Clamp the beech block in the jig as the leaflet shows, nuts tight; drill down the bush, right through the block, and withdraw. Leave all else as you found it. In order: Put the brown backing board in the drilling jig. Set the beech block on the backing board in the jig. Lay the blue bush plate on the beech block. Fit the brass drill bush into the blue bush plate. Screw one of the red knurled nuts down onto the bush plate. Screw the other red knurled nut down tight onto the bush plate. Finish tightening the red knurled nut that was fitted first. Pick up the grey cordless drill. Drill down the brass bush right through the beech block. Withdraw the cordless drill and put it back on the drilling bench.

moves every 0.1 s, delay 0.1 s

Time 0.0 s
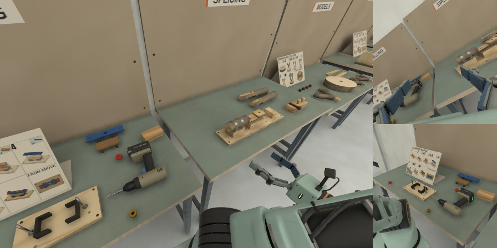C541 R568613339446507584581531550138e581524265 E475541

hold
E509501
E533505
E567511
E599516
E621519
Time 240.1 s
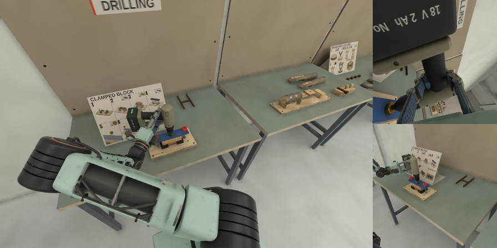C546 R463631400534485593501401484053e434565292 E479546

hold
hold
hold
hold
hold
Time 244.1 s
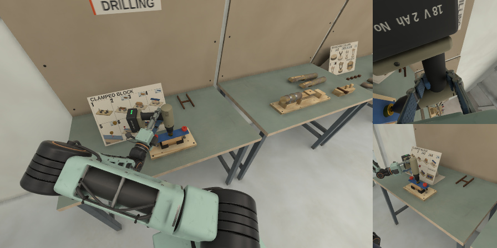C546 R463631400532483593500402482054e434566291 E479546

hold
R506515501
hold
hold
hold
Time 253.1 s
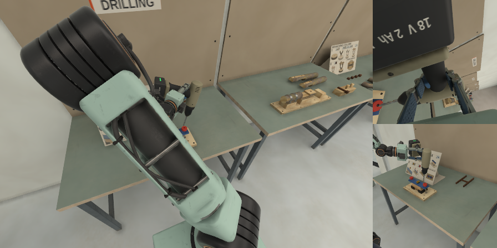C546 R498605414532525592534407513052e470516298 E479546

R539510515491503517500
R537512514491503517500
R535513513490503516500
R533515513490504516500
R533516513490505516500
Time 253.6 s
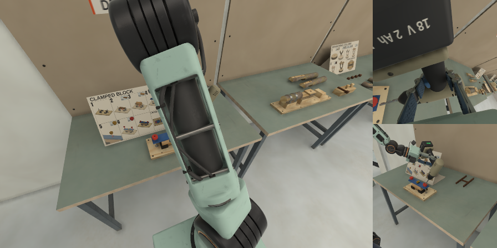C546 R520614422526549583560424526052e490510309 E479546

R532516513490505516500
R531516512490504516500
R531518512490505515500
R530520512490506515500
R525523512490506515500
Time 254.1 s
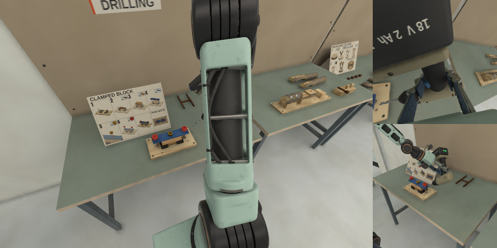C546 R539627430518571568580450532052e513513322 E479546

R525525511491506514500
R522529510491507513500
R520532510490507513500
R515535508490507512500e526535526
R512535506492507511500e522534522
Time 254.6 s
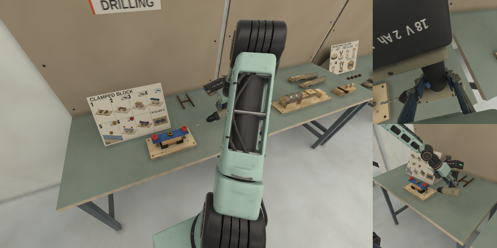C546 R554645436506587549593477528052e533527336 E479546

R508533503493506509500e516532519
R504528502495504507500e512528515
R500519501497503505500e510520510
R502513500498503502500e503514508
R498504500499501502500e503507504
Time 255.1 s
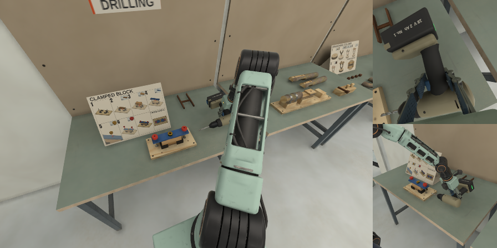C546 R559664438498593536598494520053e541544346 E479546

R497498502502499502500e507501499
Re505499498
R499495498
hold
hold
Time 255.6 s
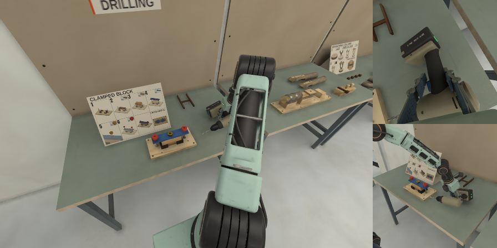C546 R559668438497594534598496519052e541547347 E479546

hold
R500495499501500501500
hold
hold
hold
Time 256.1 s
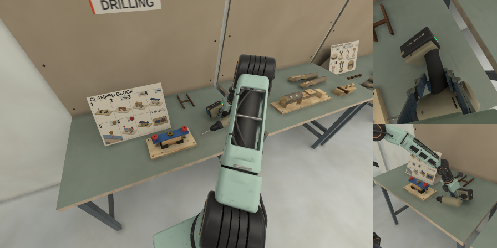C546 R559668438497594535598496519052e541547347 E479546

hold
hold
hold
hold
hold
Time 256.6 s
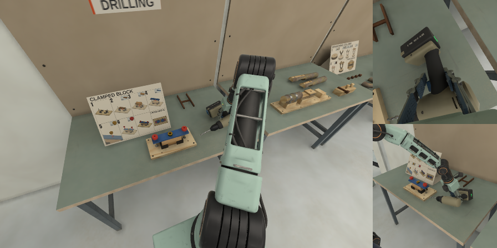C546 R559668438497594535598496519052e541547347 E479546

hold
hold
hold
hold
hold
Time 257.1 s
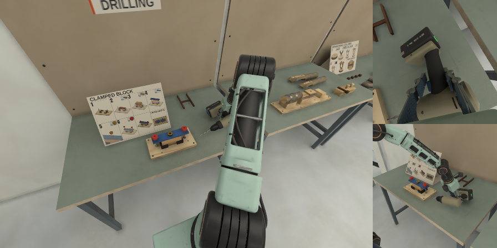C546 R559668438497594535598496519052e541547347 E479546

hold
hold
R499499501503501504500
R498503503504501507500
R498508503504501509500
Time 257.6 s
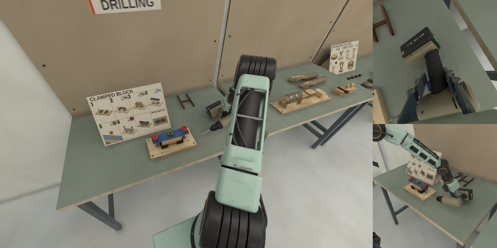C546 R559668438496593536598497519052e543547347 E479546

R497509505505501511500
R497510505506501512500
R498509505506501512500
R498508503505501509500
R498507502503500506500
